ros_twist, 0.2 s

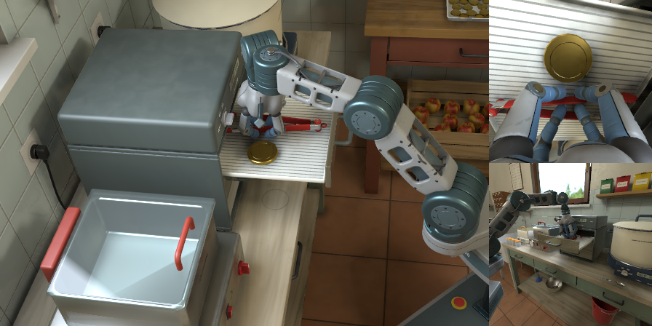R 388 -489 220, -4 -17 -99, 12 -98 16, 29, tips 0 -24 157, 23 0 157, 0 24 158, -24 0 157. Camera 1002 530 1326, -33 -61 -72, -82 56 -10

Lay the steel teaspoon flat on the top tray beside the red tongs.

twist: {linear: {x: -0.029, y: 0.017, z: 0.091}, angular: {x: -0.30, y: 0.08, z: 0.04}}
gripper: {position: 0.029}
thumb: {thumb_x: 0.000, thumb_y: 0.000, thumb_z: 0.000}
index: {index_x: 0.000, index_y: 0.000, index_z: 0.000}
middle: {middle_x: 0.000, middle_y: 0.000, middle_z: 0.000}
ring: {ring_x: 0.000, ring_y: 0.000, ring_z: 0.000}
